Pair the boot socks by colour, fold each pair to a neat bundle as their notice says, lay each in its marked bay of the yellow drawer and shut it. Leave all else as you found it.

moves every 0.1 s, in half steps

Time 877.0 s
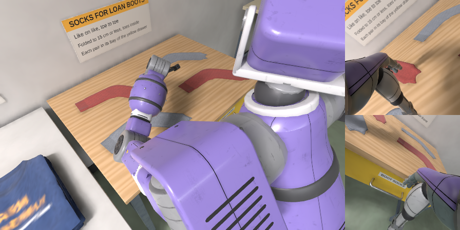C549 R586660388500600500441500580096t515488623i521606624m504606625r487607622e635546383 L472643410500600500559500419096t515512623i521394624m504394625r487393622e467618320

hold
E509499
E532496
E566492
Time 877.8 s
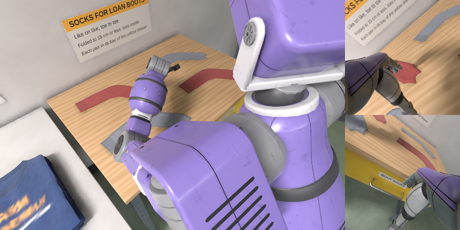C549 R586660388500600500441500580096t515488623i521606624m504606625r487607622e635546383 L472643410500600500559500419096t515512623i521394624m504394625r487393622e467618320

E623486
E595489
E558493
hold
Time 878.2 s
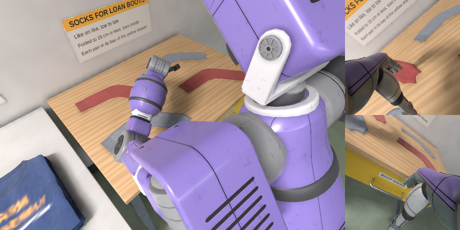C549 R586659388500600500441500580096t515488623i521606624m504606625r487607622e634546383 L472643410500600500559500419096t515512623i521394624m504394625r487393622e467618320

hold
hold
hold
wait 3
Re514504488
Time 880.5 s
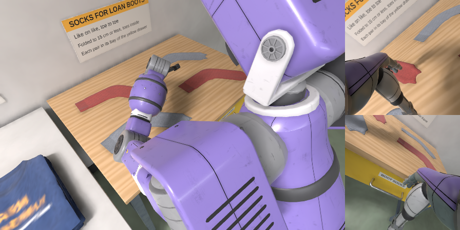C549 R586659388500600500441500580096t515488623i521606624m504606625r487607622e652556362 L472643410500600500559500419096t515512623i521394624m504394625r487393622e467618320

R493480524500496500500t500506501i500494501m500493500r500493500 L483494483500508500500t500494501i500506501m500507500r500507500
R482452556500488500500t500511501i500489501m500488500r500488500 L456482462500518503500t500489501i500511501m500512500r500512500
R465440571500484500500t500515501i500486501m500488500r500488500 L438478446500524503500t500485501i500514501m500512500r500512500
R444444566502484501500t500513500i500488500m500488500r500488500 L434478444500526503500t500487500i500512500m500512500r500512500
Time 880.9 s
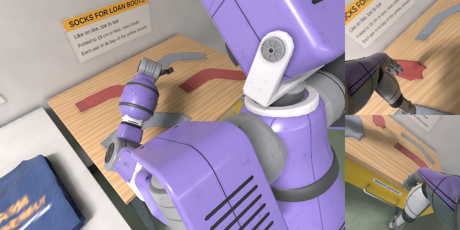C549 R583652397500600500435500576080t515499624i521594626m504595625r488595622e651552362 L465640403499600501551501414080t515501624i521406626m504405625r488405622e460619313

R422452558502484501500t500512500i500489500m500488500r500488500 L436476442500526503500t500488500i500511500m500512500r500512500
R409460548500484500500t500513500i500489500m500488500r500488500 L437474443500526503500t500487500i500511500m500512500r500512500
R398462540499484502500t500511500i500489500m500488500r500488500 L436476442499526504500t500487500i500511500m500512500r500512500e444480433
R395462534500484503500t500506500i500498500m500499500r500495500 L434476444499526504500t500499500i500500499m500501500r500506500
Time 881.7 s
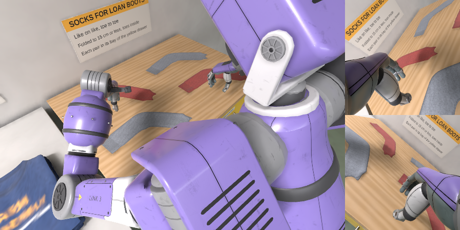C549 R543636408499600500419499558042t515519624i521575625m504576625r488576622e637576384 L438630379493600503515504401041t515481624i521425625m504425625r488425622e440612285

R393478461502484501500t500499500i500501500m500499500r500499500e419590553 L436476442500526503500t501489498i500505499m500502499
R392478458502484501500i500502500e405578551 L437476443500526503500t500501500i500501500m500501500
R395478458502484501500 L436476445500526503500t500502500m500501500
R394480456500482500500 L434476444500526503500
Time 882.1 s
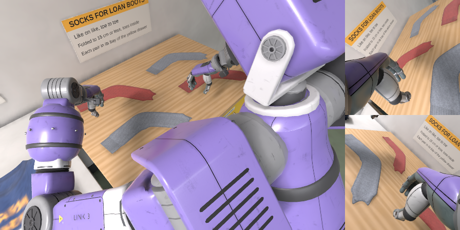C549 R520631399498600501412498548043t515518624i521576625m504576625r488576622e617594394 L425625367491599505495505400036t515478624i521428625m504427625r488427622e435605272

R396482456500482500500 L437482443500524503500
R396480453500482503500 L436482442500524503500
R398482447500484503500 L436488442500526503500
R401484442500484500500e383514513 L437492443499526504500
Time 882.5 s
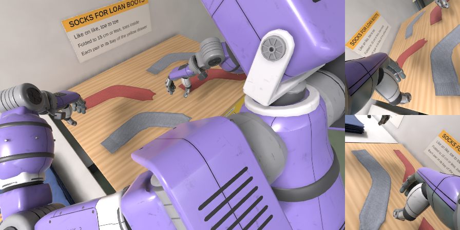C549 R499628389498600500407498537042t515518624i521576625m504575625r488576622e592603399 L412621354491599508477505403037t515479624i521427625m504427625r488427622e433600264

R404486439500484500500 L437496443499526504500
R406488438502484501500 L436498445500526503500
R403488436500484503500 L436500442500526503500
R403486436500484503500 L436502442499526504500
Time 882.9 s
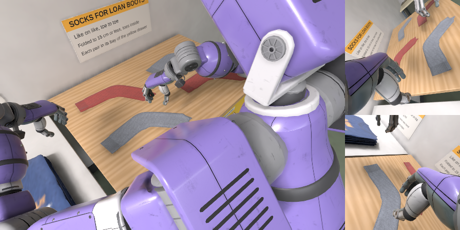C549 R481625377498600501404498527042t515518624i521576625m504575625r488576622e568604398 L400621344490599510461505408037t515479624i521427625m504427625r488427622e432596261

R406486438500484503500 L437500443501526506500
R406488436502482501500e403478478 L436500445499524504500
R404488435502482501500e405468474 L434500444499524504500
R408488440499484502500e414472466 L438502446499526504500
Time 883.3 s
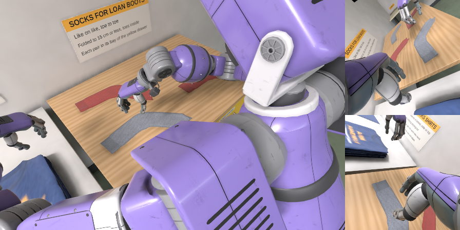C549 R459622362497600501401497513042t515518624i521576625m504575625r488576622e547600392 L385621330489599513443504418037t515479624i521427625m504427625r488427622e430592265

R434490455499488502500 L457500460499520504500
R472496480 L483500483
hold
hold
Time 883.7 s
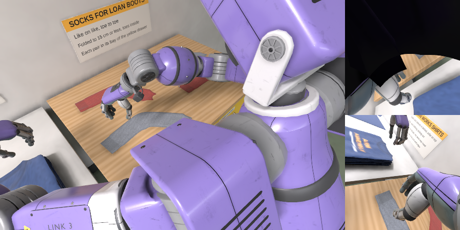C549 R450621355497600501400497508042t515518624i521576625m504575625r488576622e538597388 L379621325489598514436503423037t515479624i521427625m504427625r488427622e428588268

R500500503
hold
hold
R499500502
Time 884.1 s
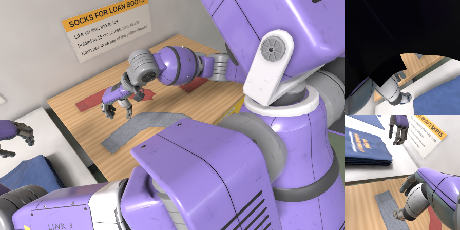C549 R450621356497600500400497508042t515518624i521576625m504575625r488576622e539597388 L379621325488598513436503423037t515479624i521427625m504427625r488427622e428588268

hold
hold
hold
R500510500e499520494 L500510500e500512503
R500526500498500499500e495554487 L500528500498500499500e500536507
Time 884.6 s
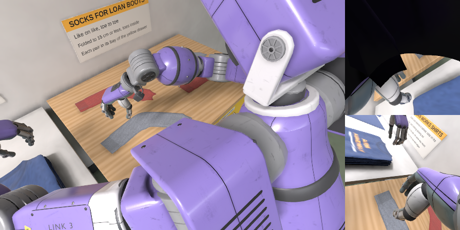C549 R450621356497600500400497508042t515518624i521576625m504575625r488576622e539599388 L379621325488598513436503423037t515479624i521427625m504427625r488427622e428589268

R501544498e491582481 L502546501e499560512
R500554500e491590479 L500554500e500568510
R498550499e492582480 L498550499e501562506
R500544500e493572483 L500542500e499556504
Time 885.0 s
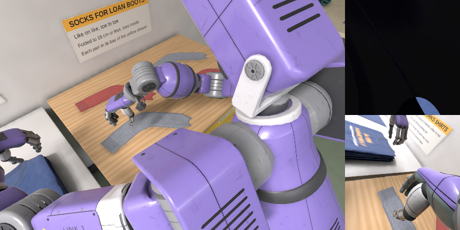C549 R450631356497600499400498508042t515518624i521576625m504575625r488576622e537616384 L379631325489599513436503423037t515479624i521427625m504427625r488427622e429601270

R500538500e492568484 L500538500e499554504
R500528500502500501500e487560484 L499526502502500501500e498548506
R500516500e487548484 L500514500e498536506
Re490526486
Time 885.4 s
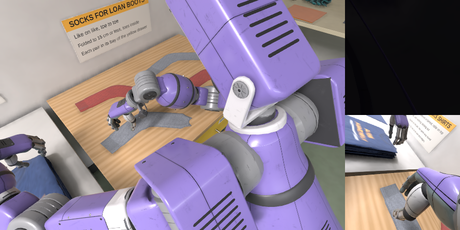C549 R450638356497600500400497508042t515518624i521576625m504575625r488576622e535629380 L379638325489598513436503423037t515479624i521427625m504427625r488427622e428612271

R499498502 L500498500
hold
hold
hold
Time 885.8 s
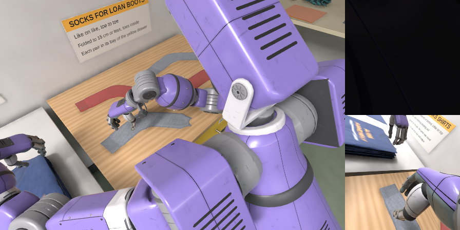C549 R450638356497600500400497508042t515518624i521576625m504575625r488576622e534630379 L379638325489598513436503423037t515479624i521427625m504427625r488427622e428612272

B504498497
B514494491
B527487482
B539481474
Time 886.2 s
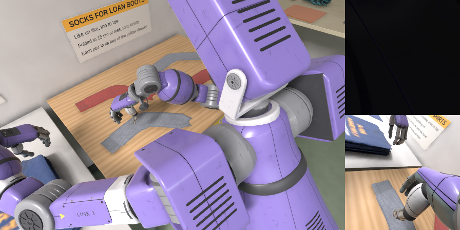C549 R451638367497600501401497512042t515518624i521576625m504575625r488576622e536630386 L379638339489598514433503425037t515479624i521427625m504427625r488427622e426612281

B548476468
B553473464
R500500500 B554472463
B552473464
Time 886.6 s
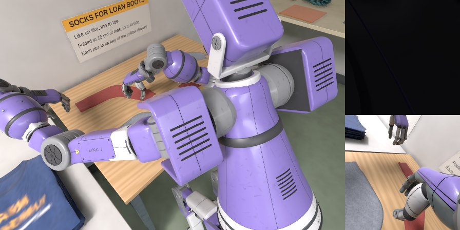C549 R456638403497600501403497522042t515518624i521576625m504575625r488576622e542630411 L382638382491598515426503433037t515479624i521427625m504427625r488427622e423612318

B545478469
B536482475
B524488483
B510495493
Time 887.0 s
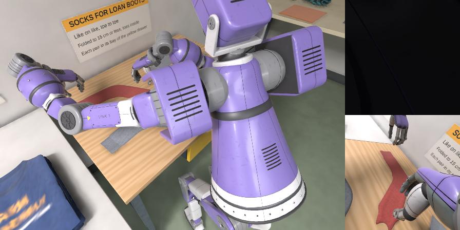C549 R461638425497600500404497528042t515518624i521576625m504575625r488576622e549630429 L386638409492599515422503438037t515479624i521427625m504427625r488427622e423612345

hold
hold
hold
hold
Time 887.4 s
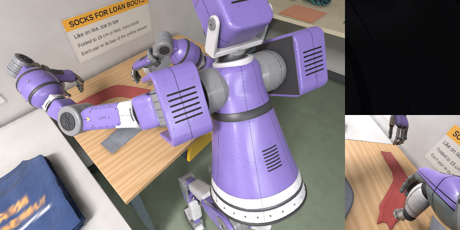C549 R461638423497600501404497528042t515518624i521576625m504575625r488576622e549630429 L386638407491598515422503438037t515479624i521427625m504427625r488427622e423612345

hold
hold
hold
hold
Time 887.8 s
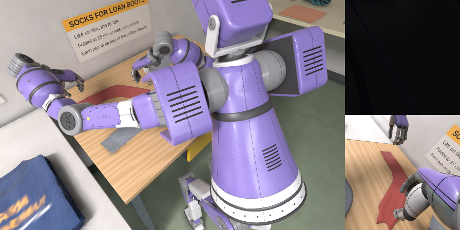C549 R461638423497600501404497528042t515518624i521576625m504575625r488576622e549630429 L386638407492598515422503438037t515479624i521427625m504427625r488427622e423612345

R500540509 L500540509
R499580517 L499580517
R499590517 L498590519
R501576513 L498574514
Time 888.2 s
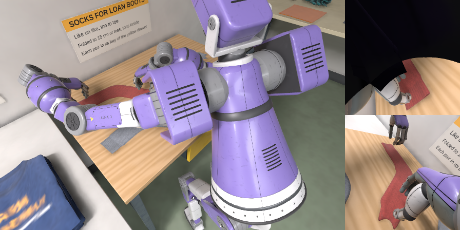C549 R461652426497600501404497528042t515518624i521576625m504575625r488576622e553635427 L385652410492599515422503438037t515479624i521427625m504427625r488427622e424615347

R501558507 L500556509
R501544503 L501542503
R499522502 L500524500
R500508500
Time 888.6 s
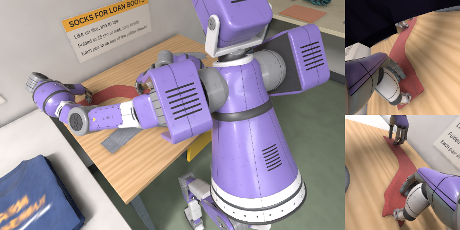C549 R461660427497600501404497528042t515518624i521576625m504575625r488576622e556639425 L385660411492598515422503438037t515479624i521427625m504427625r488427622e426618349

hold
hold
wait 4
R501498498
hold
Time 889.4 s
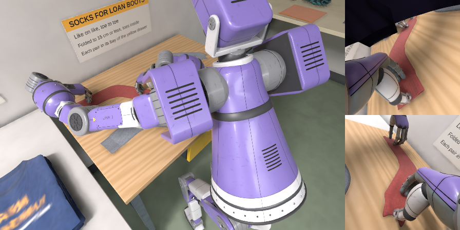C549 R461660426497600501404497528042t515518624i521576625m504575625r488576622e556639425 L385660411492598515422503438037t515479624i521427625m504427625r488427622e426618348

R500500500
hold
R500504500 L500502500
R500508500 L500508500
R500508500 L500510500
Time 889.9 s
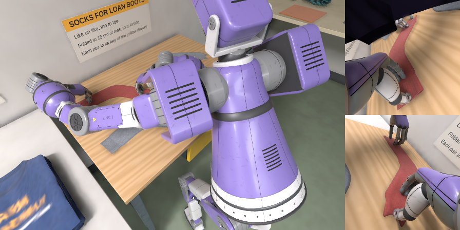C549 R461660427497600501404497528042t515518624i521576625m504575625r488576622e556639425 L385660411492598516422503438037t515479624i521427625m504427625r488427622e426618349

hold
hold
R497506501t500503500i500498500m500497500r500497500 L501506503t500498501i500503500m500503500r500503500
R495508502t500505500i500496500m500495500r500495500 L505508504t500496500i500505500m500505500r500505500
R492508503i500496500r500495500 L507508505i500505500m500505500r500505500
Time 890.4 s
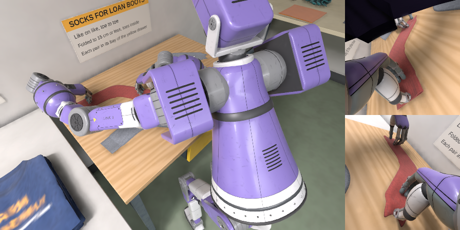C549 R461660427497600501404497528038t515519624i521573625m504572625r488572622e556639425 L386660411491598516422503438033t514478624i521430625m504431625r488431622e426618349

R492508503i500496500m500495500r500495500 L505508504t501494500i500505500m500505500r500505500
R492508503t500504500i500496500m500495500r500495500 L504508506i500505500m500505500r500505500
R492508503t500504500i500496500m500495500r500495500 L505508504t501496500i500505500m500505500r500505500
R492508503t500505500i500496500m500495500r500495500 L505508504t501495500i500506500m500505500r500505500
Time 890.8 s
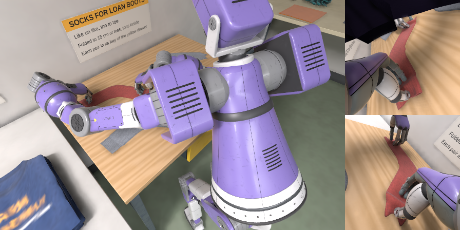C549 R459660427497600501404497528030t514522624i521568625m504566625r488566622e554638425 L387660412491598516422503438023t515474624i521436626m504437625r488437622e426619349

R494508504t500505500i500496500m500495500r500495500 L505508504t501495500i500506500m500505500r500505500
R495508502t501505500i500496500m500495500r500495500 L505508504t500495500i500506500m500505500r500505500
R494508504t501506500i500496500m500495500r500494500 L505508504t500495500i500506500m500505500r500505500
R492508503t501506500i500496500m500495500r500494500 L505508504t500495500i500506500m500505500r500505500
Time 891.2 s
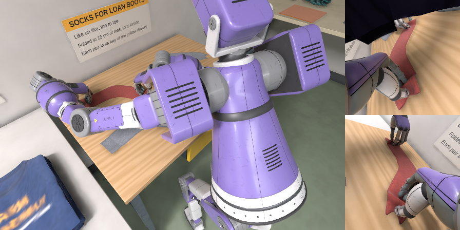C549 R458660427497600501404497528020t515526625i521562625m504560625r488559622e553638424 L388660413491598516422503438010t515468625i521442626m504443625r488443622e426620348

R492508503t500506500i500496500m500495500r500494500 L505510504t500494500i500507500m500505500r500505500
R492508503t500506500i500496500m500495500r500494500 L505510504t500494500i500507499m500505500r500505500
R492508503t500507500i500496500m500495500r500494500 Lt500494500i500507499m500505500r500506500
Rt500507500i500496501m500495500r500494500 Lt501494500i500507499m500506500r500506500
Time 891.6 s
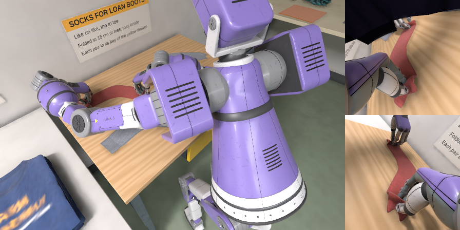C549 R456660428497600501404497528009t514532625i521557625m504554626r487551622e552637424 L389660414491598516422503438000t514464625i521448626m504449626r487450622e427620348

R497508503t501507500i500496501m500495500r500495499 L500510500t501492499i500502499
Rt501507500i500495500m500494500 Lt501493498i500504499m500502499
Rt500508499i500493499m500494499 Lt501488497i500507498m500504498
Rt500509499i500493498m500495499r500499500 Lt502484495i499509497m500505497
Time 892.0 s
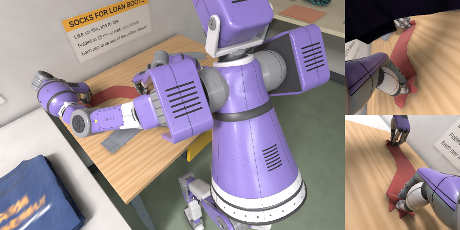C549 R456660428497600501404496528000t515536626i521552626m504550626r487547621e552637424 L389660414491598516422503438000t514463626i522449626m504450626r488453622e427620348

Rt500507498i500497499m500497499 Lt502483494i499510496
Rt501512496i500495498m501496498 Lm501505497
R499508502t502517494i499492497m501494497 L500508500
R500486500t502518494 L500486500
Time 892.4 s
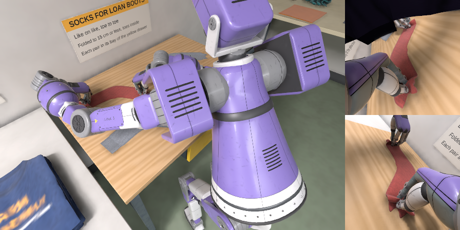C549 R456660428497600501404497528000t515537625i521551626m504550626r487547621e552637424 L389660414491598516422503438000t515462625i522449626m504451626r488453622e427620348

R500454500i499492497 L500456500
R500420500e489454535 L499422502
R500404500e485436544 L500404500
R502394501e484422547 L500392500
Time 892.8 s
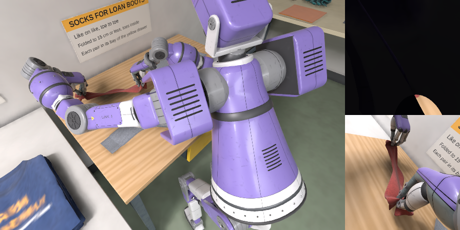C549 R456643428497600501404497528000t515537625i521551626m504550626r487547621e549629430 L389643414491598515422503438000t515462625i522449626m504451626r488453622e425616349

R500392500e481422540 L500392500
R500420500 L500422500e487460505
R500466500 L500466500
hold
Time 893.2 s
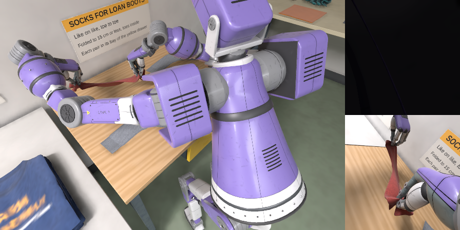C549 R456630428497600501404497528000t515537625i521551626m504550626r487547621e546618435 L389630414491598515422503438000t515462625i522449626m504451626r488453622e422608350

hold
hold
hold
hold
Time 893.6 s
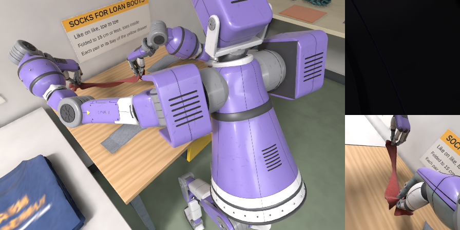C549 R456630428497600501404497528000t515537625i521551626m504550626r487547621e546618435 L389630414492598515422503438000t515462625i522449626m504451626r488453622e422608350

hold
hold
hold
hold
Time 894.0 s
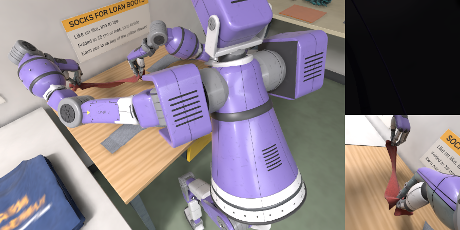C549 R456630428497600501404497528000t515537625i521551626m504550626r487547621e546618435 L389630414492598515422503438000t515462625i522449626m504451626r488453622e422608350

hold
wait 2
R541502516 L542502514498498499500e502516481
R584504532 L586504529e504532471
R607504540500498500500 L607504534497500497500
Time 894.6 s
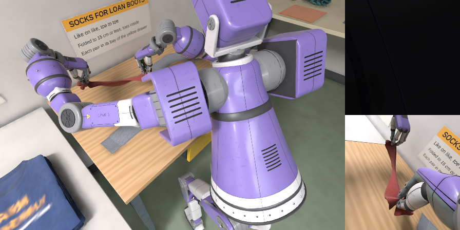C549 R464631431497600501404496528000t515537625i521551626m504550626r487547621e553620438 L397631417491599514422502437000t515462625i522449626m504451626r488453622e423611347

R608504538 L607504536497500497500
R601504538500498500500 L602504536497498497500
R601504538 L603506534498498495500
R603504538498498499500 L607506536498500495500
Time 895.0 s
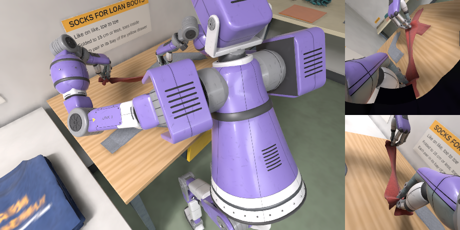C549 R486631440496600501404496527000t515537625i521551626m504550626r487547621e574624442 L419631425493599512423503436000t515462625i522449626m504451626r488453622e426619347

R605504539 L607504536497500497500
R605504539 L604504537497498497500
R605504539501498498500 L605504535497498497500
R605504539 L605504535495498496500
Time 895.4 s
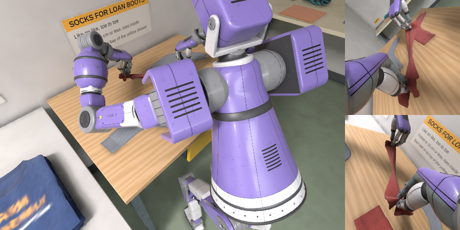C549 R508632448496600501403496526000t515537625i522551626m504550626r487547621e596625441 L441632433495599510424503435000t515462625i522449626m504451626r488453622e430624354

R603506539 L605504535
R601506540498498499500 L602504536497500497500
R601504538 L602504536497498497500
R601504538 L603504534497498497500
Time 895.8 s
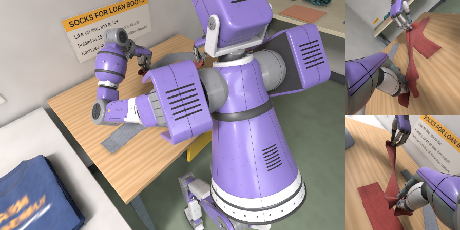C549 R532633458496600501403496524000t515537625i522551626m504550626r487547621e618621435 L466634441498600506425502434000t515462625i522449626m504451626r488453622e436627364

R601504538 L603504534
R603504539500498500500 L605502535497500497500
R605504539 L605504535498498495500
R603506539 L602504536497498497500
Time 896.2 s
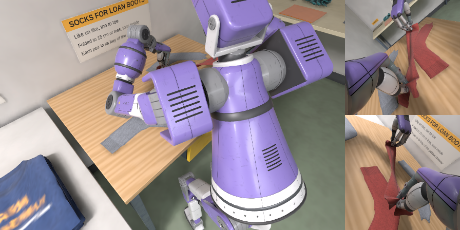C549 R551634465496600501403496523000t515537625i522551626m504550626r487547621e635614425 L485634448499600505425503434000t515462625i522449626m504451626r488453622e445629376

R603506538501498498500e560446457 L605506535497498497500
R600508537 L599506532
R597512533 L596512529499498497500e550498541
R582526518 L582526516499498497500e532500523
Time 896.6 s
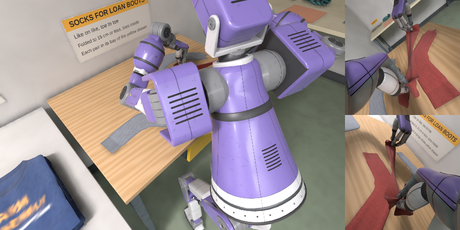C549 R574636474496600501403496522000t515537625i522551626m504550626r487547621e647603417 L509636456501600502426503432000t515462625i522449626m504451626r488453622e456629386

R560542502e526472466 L561542500499500497500e519514502
R538558482e519510462 L540558478
R524566465498498499500e509550458 L524564465
R517562455e505562454 L514562458
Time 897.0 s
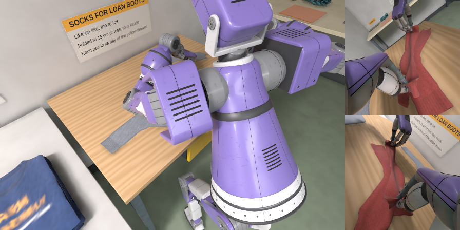C549 R582647471496600501402496522000t515537625i522551626m504550626r487547621e651604409 L516646452502600502426503432000t515462625i522449626m504451626r488453622e459634384

R515556456499500497500e506552452 L512556457
R509546465 L507546464
R506542472500500500500t501516495r500501500 L506540472
R508528482t501508497i499499499m500502499r499507501 L500528480t501491497i499503499m500498499r499494500
